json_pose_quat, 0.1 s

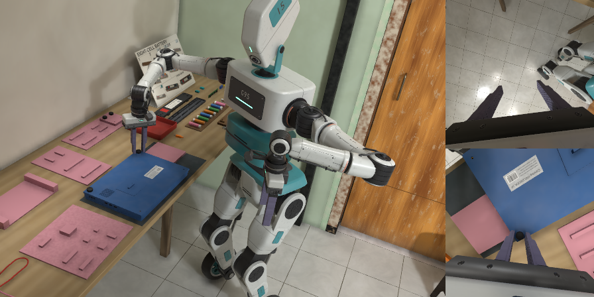R 403 -330 49, 0 1 -100, 99 -16 0, 29. L 304 355 175, 0 -1 -100, -57 -82 1, 94. Base. Camera 1185 1168 1094, -55 -66 -51, -81 58 12
{"right": {"position": [0.403, -0.330, 0.049], "rotation": [0.003, -0.760, -0.650, -0.001], "gripper": 0.029}, "left": {"position": [0.304, 0.355, 0.175], "rotation": [0.005, 0.954, -0.301, 0.004], "gripper": 0.094}, "base": [0.000, 0.000, 0.000]}

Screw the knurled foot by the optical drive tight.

{"right": {"rotation": [0.003, -0.584, -0.812, 0.000]}}
